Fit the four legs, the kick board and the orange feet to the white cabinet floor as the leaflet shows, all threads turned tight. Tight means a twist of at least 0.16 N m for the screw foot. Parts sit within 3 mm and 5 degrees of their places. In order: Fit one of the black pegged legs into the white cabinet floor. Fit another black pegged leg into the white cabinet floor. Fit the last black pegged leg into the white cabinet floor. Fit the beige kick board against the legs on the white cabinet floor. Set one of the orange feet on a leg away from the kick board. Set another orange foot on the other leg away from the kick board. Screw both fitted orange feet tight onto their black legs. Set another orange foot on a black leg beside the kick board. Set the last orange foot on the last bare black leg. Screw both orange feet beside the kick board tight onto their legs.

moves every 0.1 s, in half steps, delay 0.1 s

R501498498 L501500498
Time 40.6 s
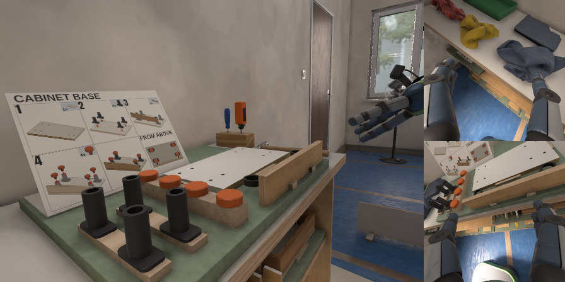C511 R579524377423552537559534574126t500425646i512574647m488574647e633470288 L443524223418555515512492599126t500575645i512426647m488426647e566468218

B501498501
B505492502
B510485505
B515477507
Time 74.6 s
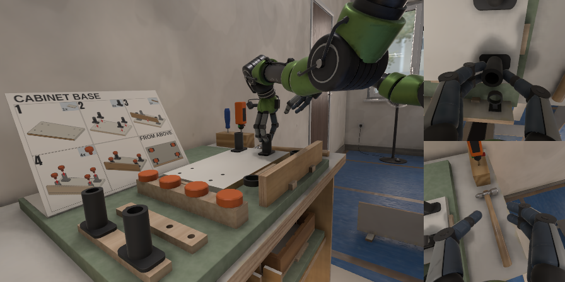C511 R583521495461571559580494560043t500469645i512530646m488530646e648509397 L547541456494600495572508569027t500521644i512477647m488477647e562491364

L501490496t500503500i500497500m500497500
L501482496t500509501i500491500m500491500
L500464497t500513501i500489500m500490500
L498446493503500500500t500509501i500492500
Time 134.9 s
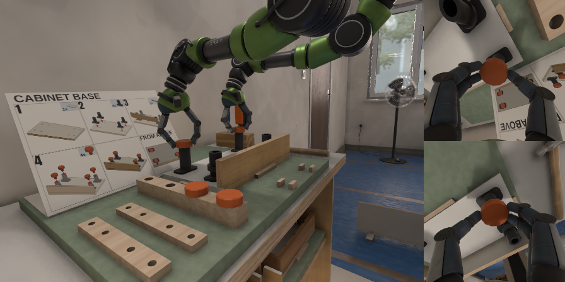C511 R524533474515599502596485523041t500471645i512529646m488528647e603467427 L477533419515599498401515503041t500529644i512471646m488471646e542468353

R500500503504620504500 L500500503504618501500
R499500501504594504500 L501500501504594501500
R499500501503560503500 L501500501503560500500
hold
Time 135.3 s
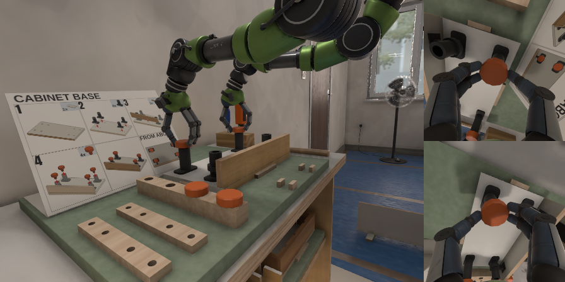C511 R524533475513599495593486467041t500471645i512529646m488528647e605470424 L477533419511599491418514556041t500529644i512471646m488471646e543470349

R500500500
hold
L501498499
hold
Rt500508499i500493499m500493499 Lt500492499i500507499m500507499
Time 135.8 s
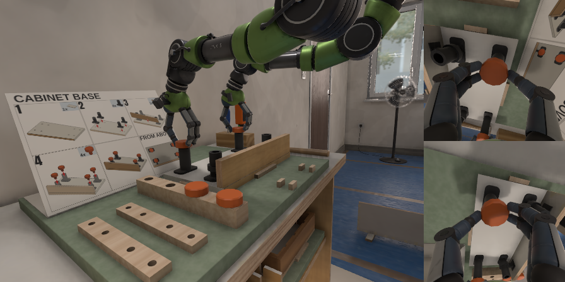C511 R524533475513599494592486462041t500471645i512529646m488528647e605470423 L477533419511599491421514560041t500529644i512471646m488471646e543470349

R501498499503496500500t500499500i500499500m500499500 L501498499501498501500t500499500i500501500m500501500
R501498499503486500500t500499500i500502500m500502500 L501498499501486501500t500501500i500498500m500498500
R501498499500470500500t500498500i500503500m500503500 L503498497500470500500t500502500i500497500m500497500
R501498496500442500500t500497500i500504500m500504500 L501498496500442500500t500503500i500496500m500496500
R501496496500410500500m500504500 L501496496500410500500t500503500
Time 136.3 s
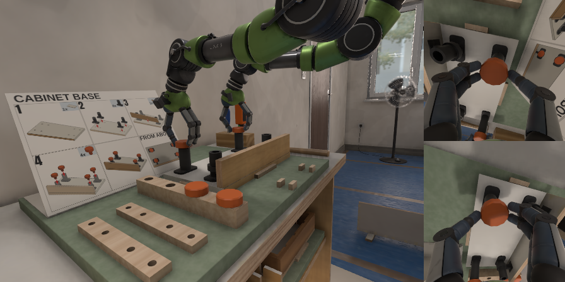C511 R524533475514599496595486471046t500468645i512532646m488531647e605470424 L477533419512599493416514552046t500532645i512469646m488469646e543470350

R501496496500382500500 L501496496500382500500
R501496496500368500500 L501496496499368501500
R501498496499362501500t500499500m500502500 L501498496499360501500
R501498496499360501500m500501500 L501498496500358503500m500499500
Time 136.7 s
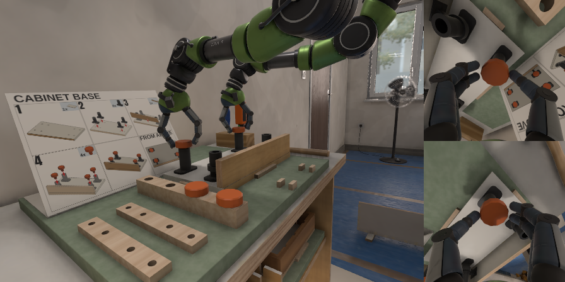C511 R524533474514599506593485533051t500466645i512534646m488534647e603467427 L477533419515599501401515492051t500534645i512466646m488467646e542467354

R501496496497358500500t500499500 L500496497500358503500
R503496497497358500500t500499500i500501500 L501496496499360501500i500499500
R504496496497358500500 L503496494497360500500t500501500m500499500
R504496496497358500500 L503498494497360500500
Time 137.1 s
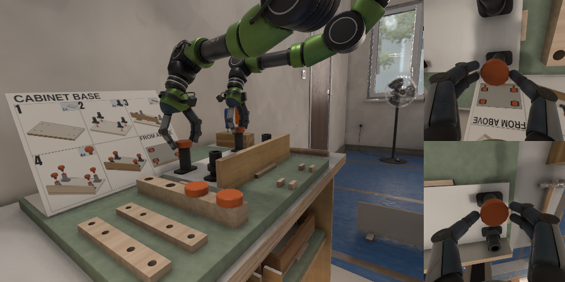C511 R524533474506599514542485589052t500465645i512534646m488535647e597460432 L477533419509599512436515425051t500535645i512466646m488466646e537461360

R504496496499358499500 L504498496497358500500
R506496497499360499500 L504496496497358500500
R506496497499360499500 L504496496499358499500
R506496497499360499500 L505496494500360500500
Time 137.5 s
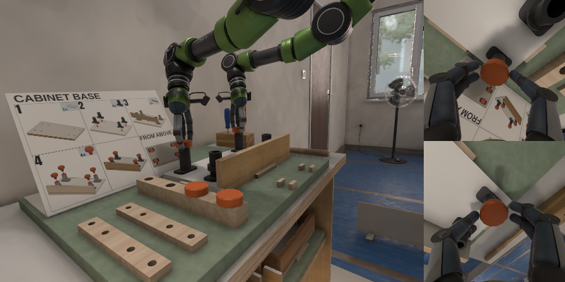C511 R524533474495599514467485593053t500465645i512535646m488535647e590453435 L477533419498599514509514401052t500535645i512466646m488466646e531453364

R506496497499360499500 L505496494500360500500
R506496497500358497500 L507496495499360499500
R506496497500358497500 L506496497500358497500
R506496500500358497500 L504496498500358497500
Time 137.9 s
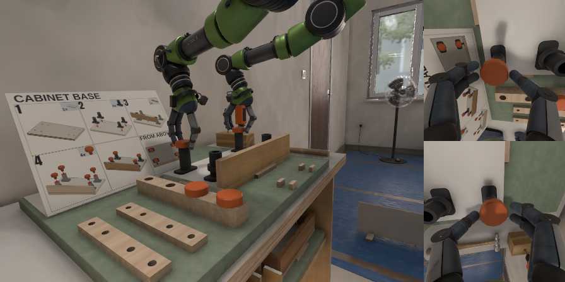C511 R524533475486599506410485542053t500465645i512535646m488535647e587451433 L478533419488599509576515436052t500535645i512466646m488466646e528452363

R506498500500360497500 L506496500501358499500
R504498501501360499500 L506496500501358499500
R506498500501358499500 L506498500501360499500
R504496501501358499500 L504498501501360499500
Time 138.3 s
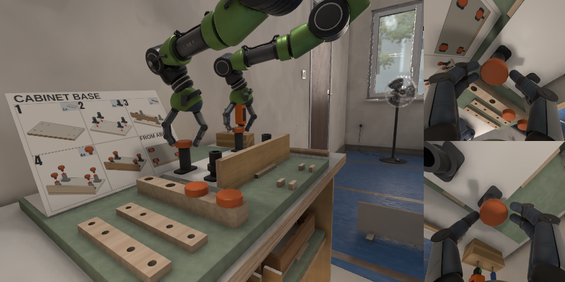C511 R524533475486599495407485466053t500465645i512535646m488535647e590457428 L478533419485599499598515509053t500535645i512466646m488466646e530458358

R503496500501358499500 L503498500501360499500
R501498501503358500500 L501498501501358499500
R500498500503360500500 L500498500501358499500
R500498500503360500500 L500498500503358500500
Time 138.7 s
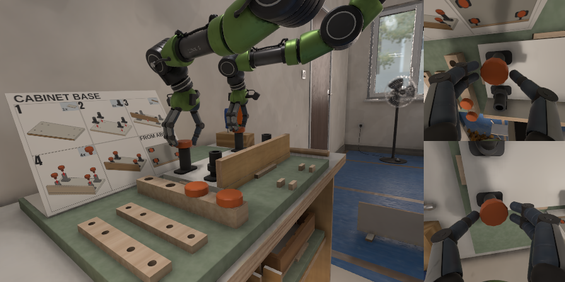C511 R524533475494599486459485410053t500465645i512535646m488535647e596464424 L477533419491599488563515576053t500535645i512466646m488466646e534464352

R500498500503360500500 L500498500501360501500
R500498500501358501500 L500498500501360501500
R500498500501368501500 L501498501501368501500
R500498500503386503500 L501498501501386501500
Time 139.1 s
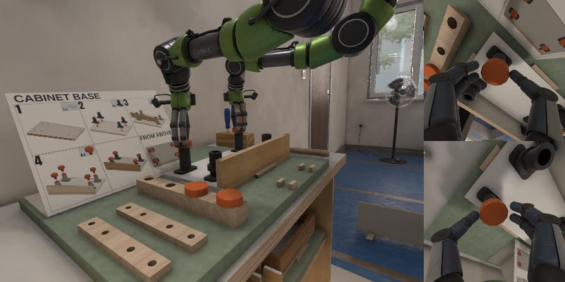C511 R524533474506599486535485407053t500465645i512535646m488535647e602469422 L477533419502599485490515598053t500535645i512466646m488466646e540469348

R500498500503416503500 L501498501503416503500
R501498501501450501500 L500496500503450503500
R500498500
L501498499500492500500
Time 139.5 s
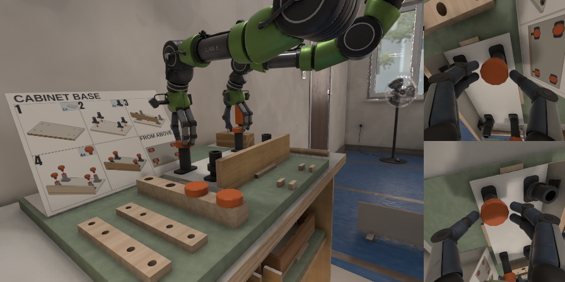C511 R524533475510599491572486432053t500465645i512535646m488535647e604470422 L477532419507599488448514584053t500535645i512466646m488466646e542470348

hold
hold
R503498500500502500500t500504500i500496500m500496500 L504500498500502500500t500496500i500504500m500504500
R504498498500504500500i500495500m500495500 L504500498500504500500i500505500m500505500
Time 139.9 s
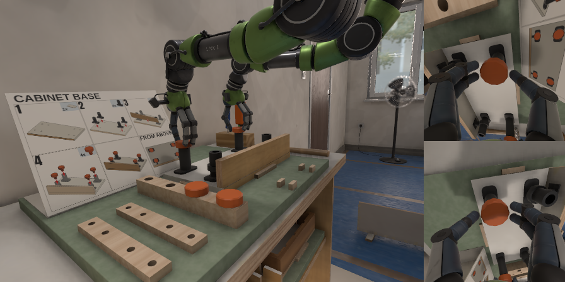C511 R524533475511599491573486433053t500465645i512535646m488535647e604470422 L477533419508599489446514583052t500535645i512466646m488466646e542470348

R504498498500508500500t500505500m500495500 L504500498500508500500t500496500
R501498499500514500500t500504500i500495500m500495500 L501498499500514500500t500496500i500505500m500505500
R501498499500530500500t500501500i500495500m500499500 L503500500500530500500t500501500i500499500m500505500
R503500500500552500500i500500501 L503500500500552500500i500499500
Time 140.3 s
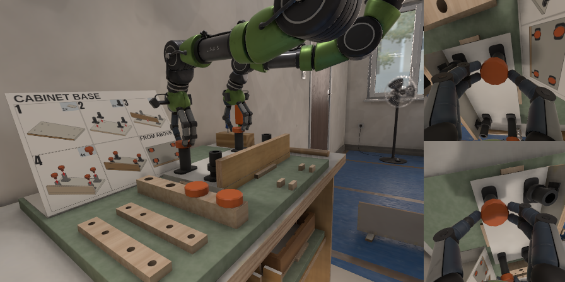C511 R524533475510599490569486429044t500469645i512530647m488530647e604470422 L477533419507599488451514586044t500532645i512470647m488471646e542470348

R504500498500584500500t500506499i500496499m500495499 L504500498500584500500t500495499i500504499
R506500500501610501500t500513497i500492498m500490498 L504500498500610500500t500487497i500510498m500506498
R506500500501628501500t500517496i500488497m500487497 L504500498500628500500t500482495i500513497m500510497
R504500501501636501500 L504500498501636499500t500484496
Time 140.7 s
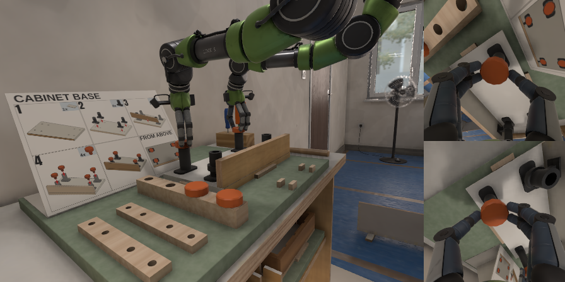C511 R524533475504599486530486406042t500470645i512529647m488529647e601468422 L478533419501599485495515599042t500530644i512470646m488473646e539468349

R504500498501640501500t500516496i500487497m500486497 L504500498501640499500t500484496i500513497m500511497
R504500498501640499500 L504500498501640499500
R504500498501640499500 L504500498501642499500
R504500498501640499500 L506500497500642497500
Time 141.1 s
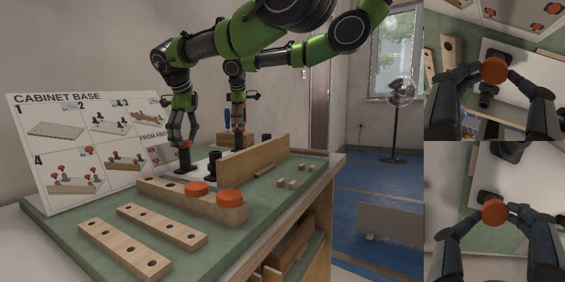C511 R524533475493599487456485411041t500471645i512529647m488529647e595462425 L478533419490599489565515574041t500530644i512470646m488473646e533463353

R506500497501640499500 L504498496500642497500
R506500497500640500500 L505498494500640497500
R504500496499640499500 L505500494500640497500
R504500496499640499500 L504500496499640499500
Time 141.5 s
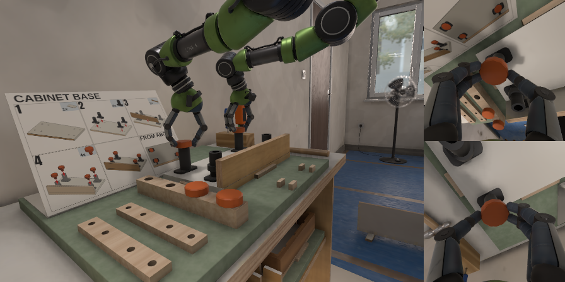C511 R524533475486599496406485468041t500471645i512529646m488529647e589455429 L478533419485599500599515507041t500529644i512470646m488472646e529456359

R504500496499642499500 L504500496497640500500
R503500494499642501500 L503498494497642500500
R501500496499642501500 L503500494497642500500
R501500496499640501500 L503500494497642500500
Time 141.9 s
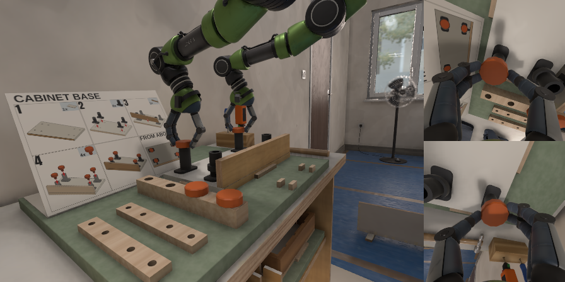C511 R524533474487599507411485544041t500471645i512529646m488529647e587451434 L477533419489599511575515435041t500529644i512470646m488473646e528451364

R501500496499640501500 L501500496496640502500
R501500496499640501500 L501500496496640502500
R500500497497642503500 L501500496497642503500
R499500499497642503500 L501500496497642503500
